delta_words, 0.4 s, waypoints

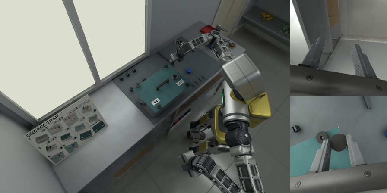R 221 973 896, -22 91 36, 86 0 51, 29. L 204 957 162, -26 95 16, 38 26 -89, 50. Base. Camera 1219, 1 86 51, 100 -1 0

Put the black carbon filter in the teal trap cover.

R right 16 up 9 near 104 cw 4 tipright 1 close 7 L left 1 B500500500
